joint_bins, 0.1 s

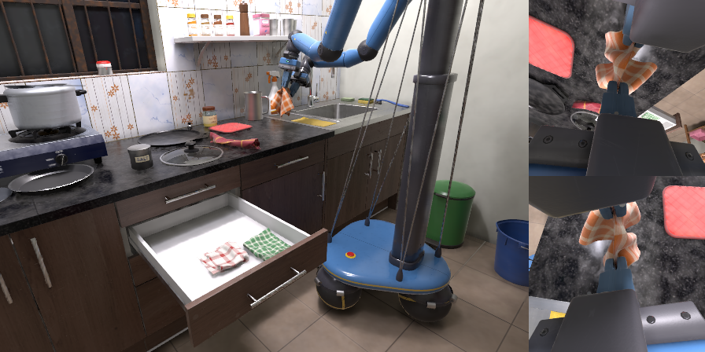R joints -5 22 67 47 -86 -100, 562 -10 973, -2 73 -69, 98 16 15, 3. L joints -27 25 82 -18 -108 -58, 553 51 1023, 11 27 -96, -97 -16 -16, 3. Torso joints 828. Base. Camera -481 1299 1182, 64 -67 -37, -73 -68 -4

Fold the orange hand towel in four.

128 128 127 128 128 127 117 128 128 128 128 128 128 11 128 128 128 128
